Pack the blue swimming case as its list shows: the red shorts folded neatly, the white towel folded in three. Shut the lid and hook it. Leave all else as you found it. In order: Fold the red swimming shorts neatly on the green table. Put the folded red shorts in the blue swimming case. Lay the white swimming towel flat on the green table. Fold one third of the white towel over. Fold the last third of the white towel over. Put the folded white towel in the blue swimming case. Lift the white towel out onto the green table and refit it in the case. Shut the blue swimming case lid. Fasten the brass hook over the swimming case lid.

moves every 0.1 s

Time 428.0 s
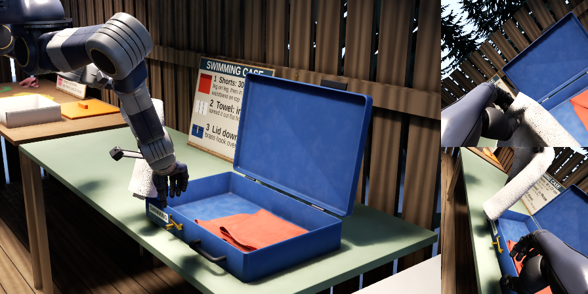C516 R464633588502598517512483598032t514524624i521570625m504571625r487571622l472572609e453528507 L443587649537589526427545449000t518454621i522437627m505442626r487448622l472446609e389566698

hold
hold
hold
hold
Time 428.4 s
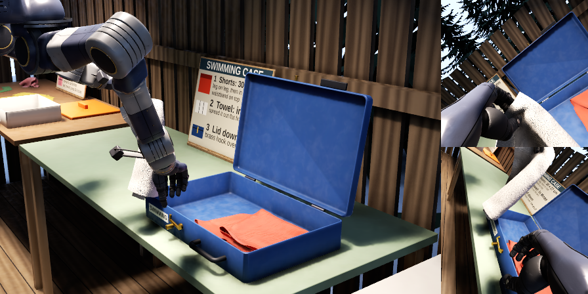C516 R464633589502598517512483598032t514524624i521570625m504571625r487571622l472572609e454528506 L443587650537589526427545449000t518454621i522437627m505442626r487448622l472446609e389566698

hold
hold
hold
R498499501
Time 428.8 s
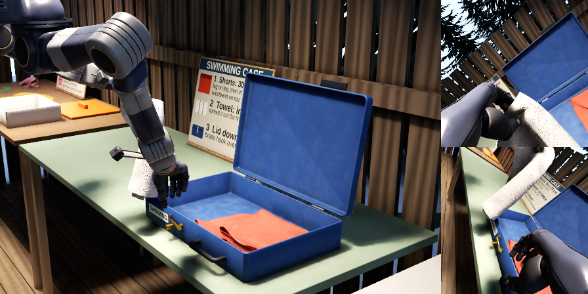C516 R464633588502598517512483598032t514524624i521570625m504571625r487571622l472572609e454528506 L443587649537589526427545449000t518454621i523437627m505442626r487448622l472446609e389566697

hold
hold
hold
hold
hold
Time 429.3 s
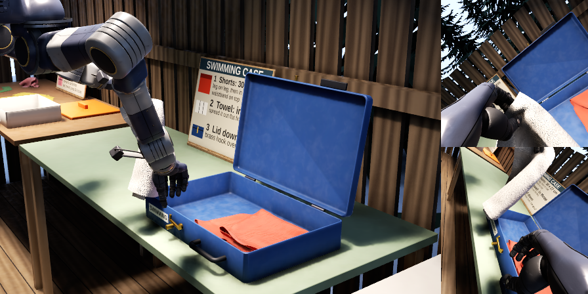C516 R464633589502598517512483598032t514524624i521570625m504571625r487571622l472572609e454528506 L443587649537589526427545449000t518454621i522437627m505442626r487448622l472446609e389566697

hold
hold
L498500501
Re501499501 L498503501e499504501
